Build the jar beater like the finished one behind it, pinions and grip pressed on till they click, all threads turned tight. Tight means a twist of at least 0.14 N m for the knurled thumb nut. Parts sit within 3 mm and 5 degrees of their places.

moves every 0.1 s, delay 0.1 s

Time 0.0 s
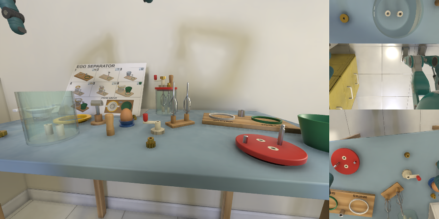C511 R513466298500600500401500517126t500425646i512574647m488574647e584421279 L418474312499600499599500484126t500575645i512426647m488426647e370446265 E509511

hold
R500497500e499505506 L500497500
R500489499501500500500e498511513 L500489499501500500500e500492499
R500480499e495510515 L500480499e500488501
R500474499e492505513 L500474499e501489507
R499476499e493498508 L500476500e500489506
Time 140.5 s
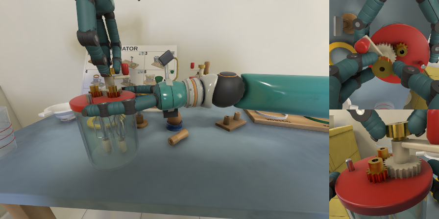C522 R475520307401507490491509599105t500437646i512560647m488558647e601513281 L473503312500600503507503400019t500519645i512484646m488481647e404461286 E494522

Lt500505500i500494500m500495500
L500501500500503500500i500493500m500497500
L500501500501515500500i500496500
L500500500501530500500e499499499
L500500500500541500500
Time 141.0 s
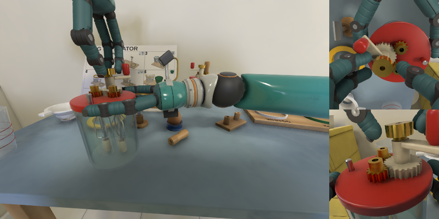C522 R475520307401507490491509599105t500437646i512560647m488558647e601513281 L473504312501600504484504401030t500524645i512476646m488477647e403461285 E494522

Rt500512502i500493501m500492501 L500500500500545500500
Rt500504501i500498500m500497500 L500500500501541500500
Rt500499500i500501500m500501500 L500500501501534500500
Rt500498500i500502500m500502500 L500500501501520501500
Rt500497500i500503500m500503500
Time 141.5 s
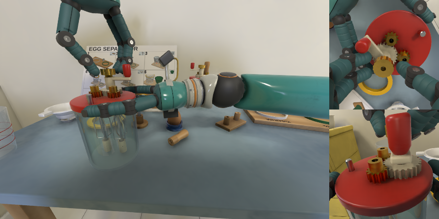C522 R475520307401507490490509599108t500435646i512562646m488559647e601513281 L473504312503600503429504430030t500524645i512476646m488477647e403463285 E494522

Rt500496500i500504500m500504500 L501496500500496500500
Rt500492499i500510500m500512500 L500491499499491500500
L500485500500493500500
R502499500t500496500i500505500 L500481500
R513498501 L500481500
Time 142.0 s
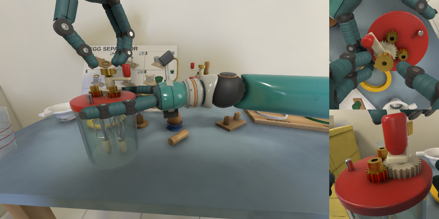C522 R475520307401507490491510599126t500426645i512572646m488571647e601513281 L473499312502600503433504426030t500524645i512476646m488477647e404461285 E494522

R526496503 L500483500e501484498
R537495505 L500490500e500486498
R542494505e526498479 L500496500
R541495504m500501500e524500478
R538492504501500499500e521495480 L501498500500499500500t500505500i500496500m500495500
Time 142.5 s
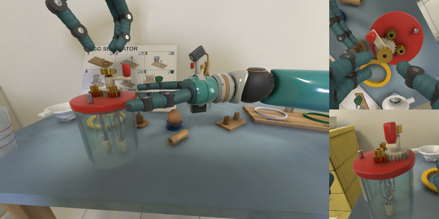C522 R492518308401507490491510599126t500426646i512573646m488572647e611511274 L473493312502600503433504425030t500524645i512476646m488477647e404455285 E494522

R536490501501499492500 L506496501499492500500t500506500i500494500m500494500
R535486498502499484500 L513493502499483500500i500495500e511486503
R542483496504498476500 L521501504499470500500e518484506
R550481494505498471500 L528509505499459500500e523490509
R554481494505498468500 L532517505499454500500e528499512
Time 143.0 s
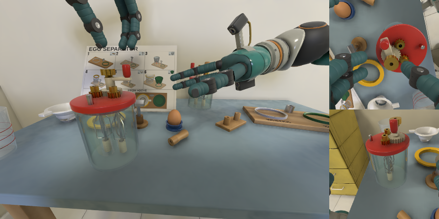C522 R514511308407535489491508599126t500426646i512573646m488573647e626491268 L480493313501600503462503407042t500530645i512471646m488471647e409450286 E494522

R555481494505498467500 L533522506499452500500e530503512
R555482494505498467500 L532527506499452499500e529506511
R555483494506498466500 L532529506499452499500
R555484493505498466500 L533532506499452499500
R554484494505498467500 L532534506499453499500
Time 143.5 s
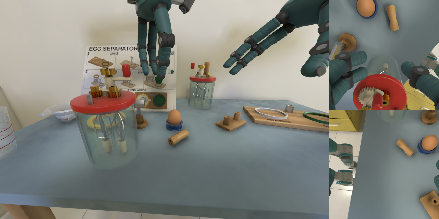C522 R545502304445584493493503600126t500426646i512573646m488573647e633458259 L497506316499600501549501413042t500530645i512471646m488471647e425452293 E494522

R553485494505497467500 L530538505499456499500
R549486495505497469500 L526540504499461499500
R538489496504498476500 L517535503500473499500
R526493497502499483500 L509526502501486499500
R513497498500499491500 L503514501501494499500
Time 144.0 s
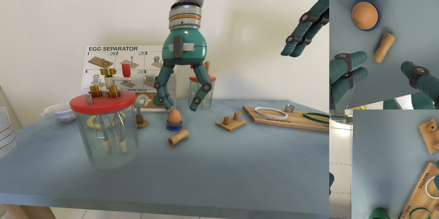C522 R572495301495600500491499600126t500426646i512573646m488573647e633449255 L510526318500600500592500462042t500530645i512471646m488471647e439462296 E494522

R503500500500499497500
L500500500
hold
R500500500
hold
L499507500
